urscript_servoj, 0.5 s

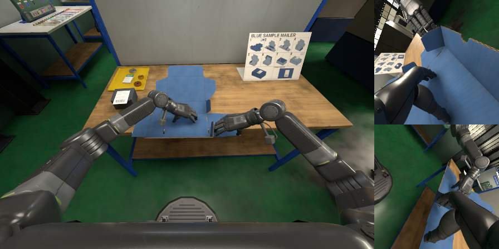R joints 30 48 -33 108 80 -72 -57, 420 -194 906, 22 1 -97, 3 100 1, 87, tips 15 -5 125, 21 98 126, 4 97 126, -13 99 122, -28 98 106. L joints 56 21 -63 75 77 -57 -56, 532 13 865, 24 -3 -97, 0 100 -3, 96, tips 15 14 122, 21 -103 125, 4 -106 126, -13 -107 122, -28 -104 102. Torso joints 343. Base. Head 0 52. Camera 71 -2 1428, 61 0 -79, 0 -100 0
servoj([0.5322, 0.8400, -0.5706, 1.8844, 1.3974, -1.2575, -1.0018]) # right
rq_move(23) # right
set_thumb([0.015, -0.005, 0.125]) # right
set_index([0.021, 0.098, 0.126]) # right
set_middle([0.004, 0.097, 0.126]) # right
set_ring([-0.013, 0.099, 0.122]) # right
set_little([-0.028, 0.098, 0.106]) # right
servoj([0.9706, 0.3732, -1.0960, 1.3084, 1.3417, -0.9946, -0.9711]) # left
rq_move(0) # left
set_thumb([0.015, 0.014, 0.122]) # left
set_index([0.021, -0.103, 0.125]) # left
set_middle([0.004, -0.106, 0.126]) # left
set_ring([-0.013, -0.107, 0.122]) # left
set_little([-0.028, -0.104, 0.102]) # left
set_torso([0.343])
set_base([0.000, 0.000, 0.0000])
set_head([-0.0008, 0.9001])

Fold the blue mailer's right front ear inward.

servoj([0.7234, 0.6147, -0.7116, 1.6879, 1.4152, -1.4553, -0.8398]) # right
rq_move(21) # right
set_middle([0.004, 0.099, 0.125]) # right
set_little([-0.027, 0.099, 0.105]) # right
servoj([0.9700, 0.3683, -1.1103, 1.2968, 1.3239, -0.9991, -0.9681]) # left
rq_move(23) # left
set_thumb([0.016, 0.009, 0.124]) # left
set_index([0.022, -0.092, 0.127]) # left
